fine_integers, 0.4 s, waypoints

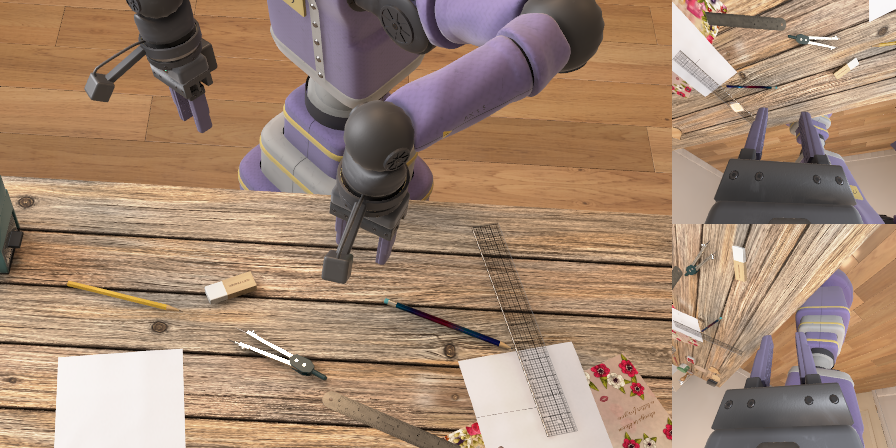R 314 43 175, -2 26 -96, -2 -97 -26, 26. L 316 332 229, -1 0 -100, 32 -95 0, 36. Camera 784 704 1123, -43 -38 -82, -73 69 6
31391,4285,17480,-28769,299,390,2578,31613,33173,22894,-30972,-5166,138,3600

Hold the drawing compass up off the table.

29736,5862,17304,-25023,728,990,2578,35860,32779,16356,-28956,-12076,-20,3600
